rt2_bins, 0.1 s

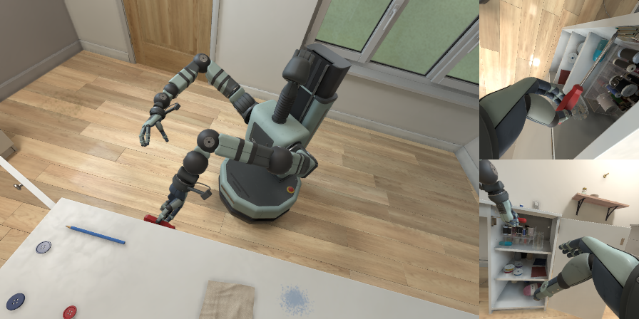R 550 -181 634, 11 79 -60, 88 20 43, 81, tips 13 -10 103, 18 89 104, 3 90 105, -11 90 102. L 675 168 696, 92 33 -22, 16 19 97, 17, tips 11 -24 104, 21 -53 105, 5 -54 105, -8 -32 49. Camera 716 444 1333, -46 -43 -78, -80 57 17

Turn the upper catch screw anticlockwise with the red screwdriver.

0 128 128 128 128 128 128 0 128 128 128 128 128 128 128 128 128 128 128 128 134 134 128 129 126 131 250 128 128 128 128 128 128 128 128 128 128 128 128
